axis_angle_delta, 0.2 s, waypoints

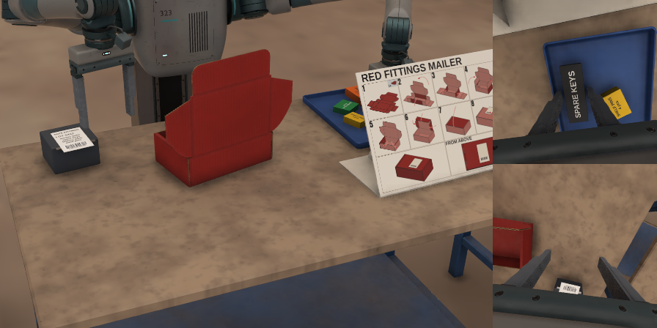R 706 -362 227, 0 0 -100, 24 -97 0, 100. L 576 453 22, 0 0 -100, 1 -100 0, 53. Base. Camera 2156 -630 917, -81 33 -49, 38 93 1

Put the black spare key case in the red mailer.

right position: 0.0 0.0 0.0; rotation: 0.90 0.36 -0.24 0.1
left position: 0.0 0.0 -0.2; rotation: 0.53 -0.85 -0.01 0.5; gripper: 4.7
base: 0.0 0.0 0.0
